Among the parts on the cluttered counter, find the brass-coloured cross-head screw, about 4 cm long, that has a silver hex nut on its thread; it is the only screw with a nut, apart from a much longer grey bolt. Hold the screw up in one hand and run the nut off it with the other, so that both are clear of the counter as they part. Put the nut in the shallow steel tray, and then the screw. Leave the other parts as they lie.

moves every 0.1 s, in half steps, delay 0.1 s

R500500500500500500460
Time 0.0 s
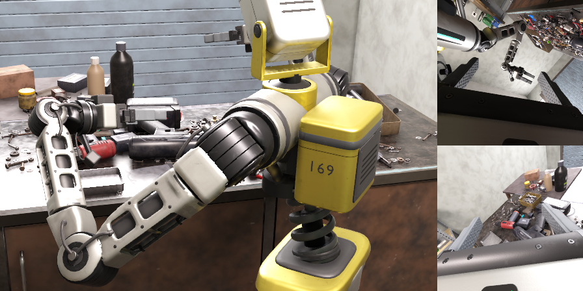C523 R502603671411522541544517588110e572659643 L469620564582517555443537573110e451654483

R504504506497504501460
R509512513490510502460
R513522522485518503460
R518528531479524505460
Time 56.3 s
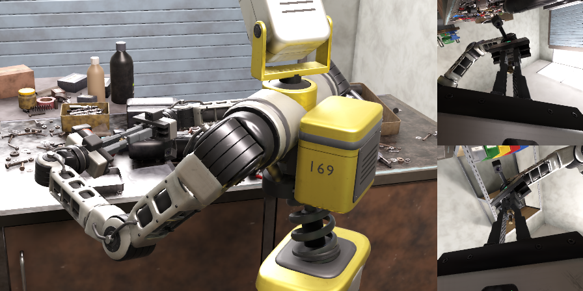C523 R448652614439500420579484440017e553642655 L447653612561500580431450552012e463662516

R500500500433500412483 L500500500567500588500
R502500501458500445500 L499500502543500556500
R500500500485500481500 L500500500516500522500
hold
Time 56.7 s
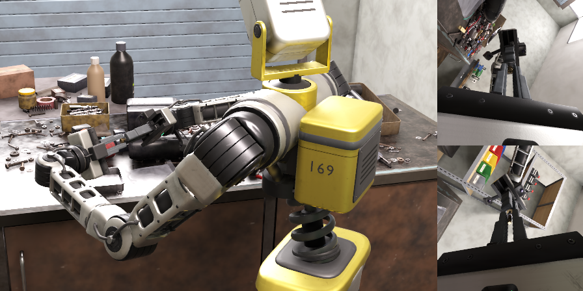C523 R448653614439500421555429457010e553638657 L447653612561500580468408524012e464662517

R500500500504500506500 L500500500494500495500
R500500500530500538500 L500500500471500460500
R500500500557500574500 L500500500443500426500e498498499
R500500500568500591500 L500500500432500409500
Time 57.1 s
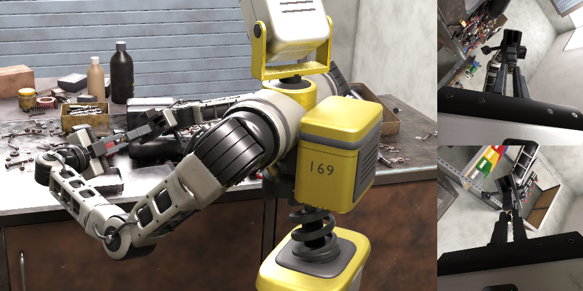C523 R448652614439500421567447448010e553638657 L447652612561500580452420536012e463662517

R500500500571500594500 L500500500429500406500
R500500500572502593500 L500500500429500405500
R500500500572502593500 L500500500429500406500
R500500500573500595500 L500500500427502406500e495496497
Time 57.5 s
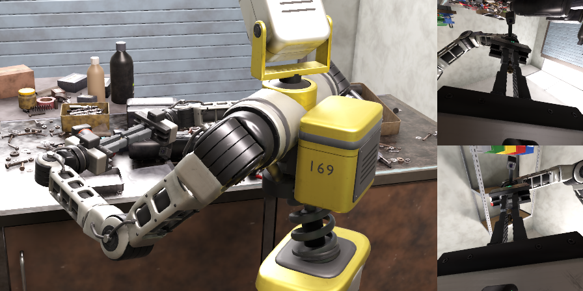C523 R448652614439500421575530442010e554644654 L447653612560500580420494560012e463662516

R500500500573500595500 L500500500427502406500
R500500500572500593500 L500500500427500405500
R500500500572500593500 L501500498429500406500
R500500500571500595500 L500500500429500405500
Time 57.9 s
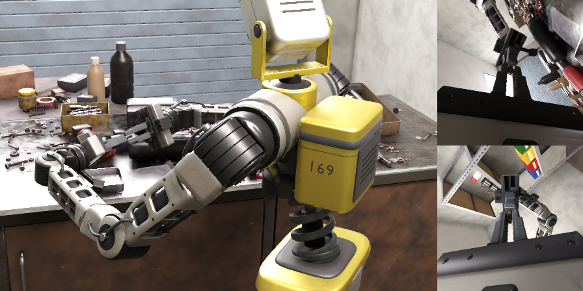C523 R449652614439500421522596483010e554651650 L447652612561500580452580537012e461661514

R500500500571500594500 L500500500427500406500
R500500500573500594500 L500500500427500406500e494496495
R498500499573500594500 L500500500428500407500
R500500500571500594500 L500502500429500406500
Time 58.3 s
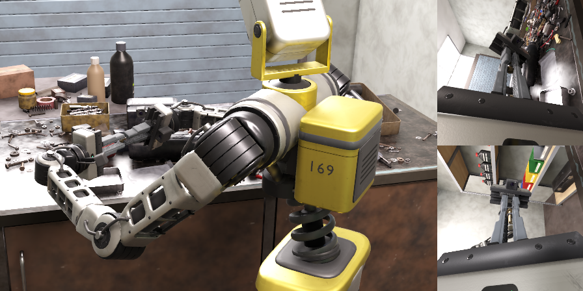C523 R449652614439500421456583534010e553657645 L447652612560500580518598487012e459660513

R500500500571500595500 L500502500427500405500
R500500500571500594500 L500502500427502406500
R500498500571500595500 L500500500427502406500
R498498499571500594500 L500500500427500406500
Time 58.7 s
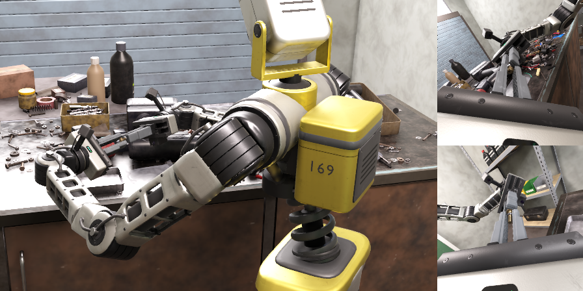C523 R449653614439500421421511560010e551661640 L447652612561500579571545446012e456658511

R498498499573500595500 L500500500427500406500e493496492
R500498500571500594500 L500502500428500407500
R500500500571500594500 L500502500429500406500
R501498498571500595500 L500500500427500405500
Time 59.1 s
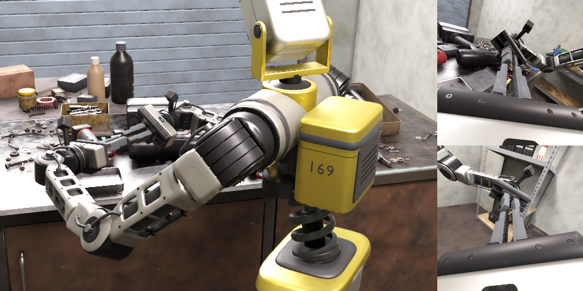C523 R449653614439500420442431544010e549665636 L447652612561500579573461444012e454657509

R498498499566500590500 L500500500433500412500
R500500500542500558500 L500502500457500444500
L500502500
hold
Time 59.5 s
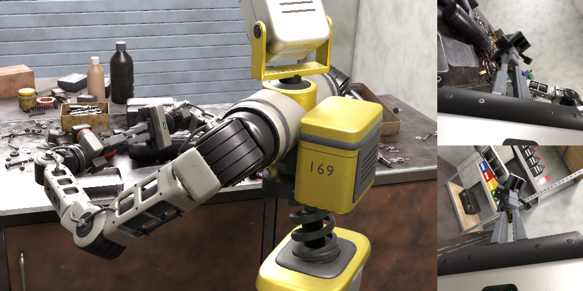C523 R449653614439500420478404516010e548667633 L447653612561500579547420464012e452655508

hold
R500498500500500500510
R500498500500500500507
hold
hold
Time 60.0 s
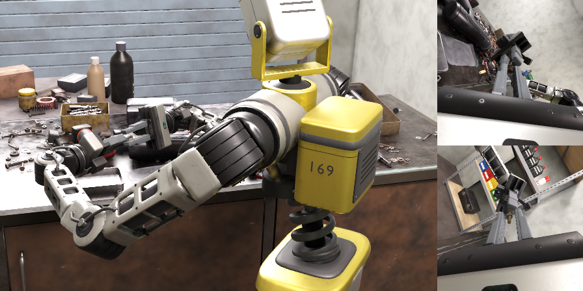C523 R449652614439500420478404516019e548667633 L447653612561500579547420464012e452655508

R500502500483500480500 L500498500514500521500
R500502500455500443500 L500498500542500558500
R500500500435500415500 L500500500565500585500
R500500500429500406500 L502500501572500593500
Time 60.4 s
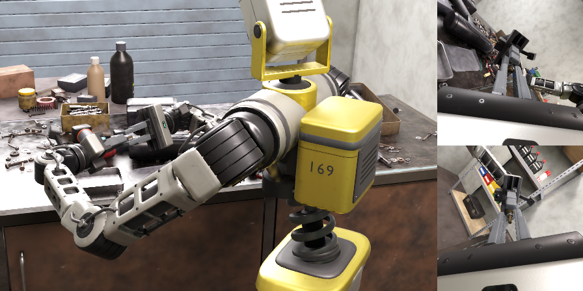C523 R449653614439500421454418535017e549666635 L447652612561500580566444450012e453656508

R500500500429500406500 L500500500572500593500e518512514
R500500500429500406500 L500500500571500594500
R499500502428500407500e507486517 L500500500571500594500
R502500501428500407500 L500500500573500595500
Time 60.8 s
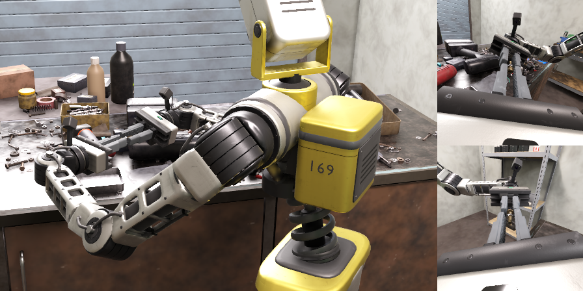C523 R449652614439500420421492560017e551662640 L447652612561500580576528442012e456658511

R500500500427500405500 L500500500573500595500
R500500500427500405500 L500500500571500594500
R500500500429500405500 L500500500572500593500
R500500500429500406500 L500500500573500594500
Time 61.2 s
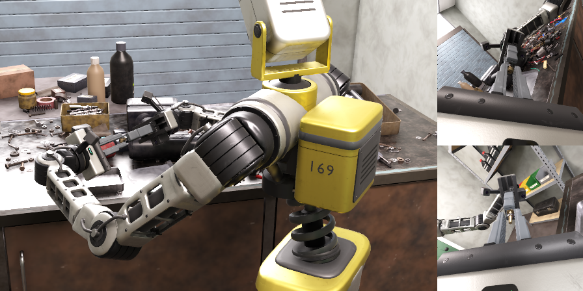C523 R449653614439500421444571543017e553658644 L447653612561500580532591475012e458660512

R502498501428500407500 L500500500573500595500e514508512
R502500501428500407500 L500500500571500595500
R500500500429500406500 L502500501571500594500
R499500502427500405500 L499500502571500595500
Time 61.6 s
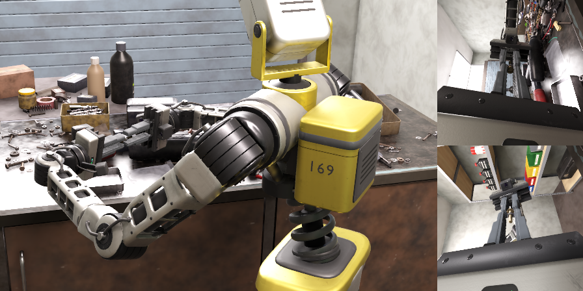C523 R449652614439500421507600494017e554652649 L447653612561500579465590527012e461661514

R500500500427500405500 L500500500573500594500
R500500500429500405500 L500500500573500595500
R500500500428500407500 L500500500571500594500
R500500500428500407500 L500498500571500594500e510504512
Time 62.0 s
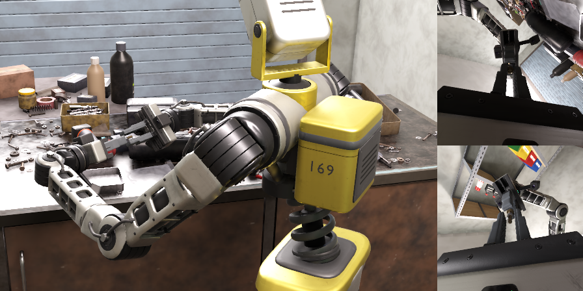C523 R449652614439500421560565454017e554648652 L447653612561500580425534557012e462661515

R500500500429500406500 L500500500572500593500
R502500501429498406500 L502500501573502594500
R502500501428500407500 L500500500573500595500
R500500500428500407500 L500500500573500595500
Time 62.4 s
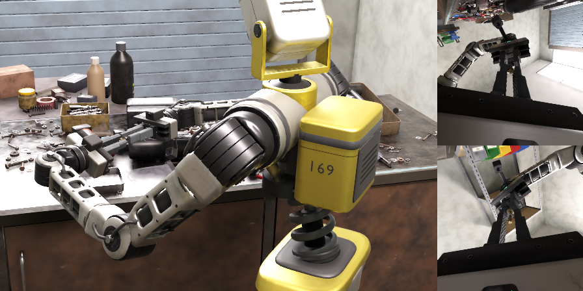C523 R449652614439500421578484440017e554642655 L447653612561500579431450553012e463662517

R500500500443500426483 L500500500555500573500
R500500500472500463500 L500500500527500536500
L500500500508500511500
hold
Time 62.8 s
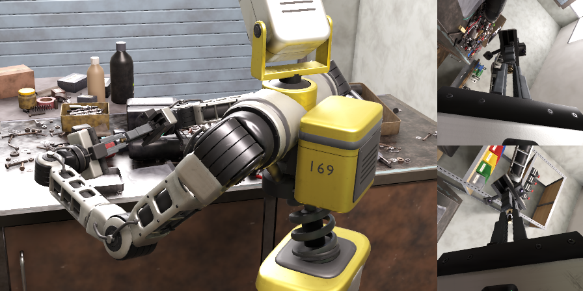C523 R449652614439500421556429457010e553638657 L447652612561500579468409524012e464662517

R500500500516500522500 L500500500484500478500
R500500500544500559500 L500500500456500441500
R500500500565500585500 L500500500435500415500e498500499
R500500500572500593500 L498500499428500407500
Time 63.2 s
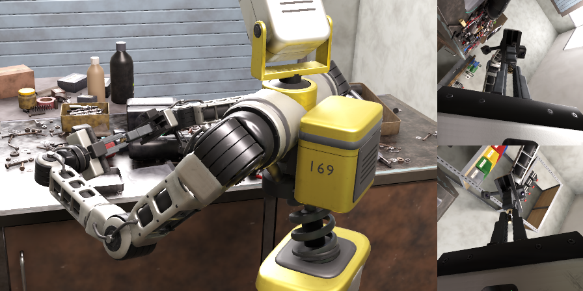C523 R449652614439500421567447448010e553640657 L447653612561500579452420537012e463662517

R500500500572500593500 L500500500428500407500
R500500500572500593500 L500500500428500407500
R500500500571500594500 L500500500427500405500
R500500500571502594500 L500500500427500405500e497498496
